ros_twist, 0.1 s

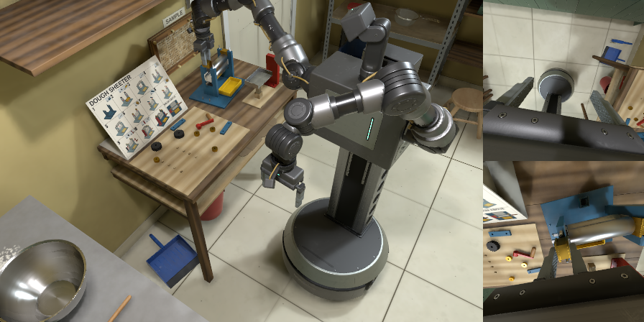R 44 -809 216, 0 1 -100, -97 -25 -1, 24. L 528 6 329, 0 0 -100, 0 -100 0, 110. Base. Camera 1096 407 1213, -49 -48 -73, -66 75 -5

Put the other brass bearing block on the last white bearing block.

right_twist: {linear: {x: 0.003, y: -0.002, z: -0.065}, angular: {x: 0.00, y: 0.00, z: 0.00}}
right_gripper: {position: 0.001}
left_twist: {linear: {x: 0.000, y: 0.000, z: 0.000}, angular: {x: 0.00, y: 0.00, z: 0.00}}
left_gripper: {position: 0.110}
cmd_vel: {linear: {x: 0.000, y: 0.000}, angular: {z: 0.00}}
